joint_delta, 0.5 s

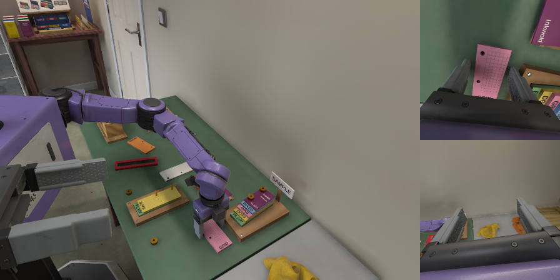R joints 115 100 117 134 78 56 0, 427 -296 489, 93 35 -7, 36 -91 20, 94. L joints 83 12 91 69 51 105 150, 564 14 16, 0 0 -100, 81 58 0, 69. Torso joints 666. Base. Camera 541 -493 708, 1 81 -59, 100 1 4

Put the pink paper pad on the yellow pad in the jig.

L498500500499499497501481 B500500500
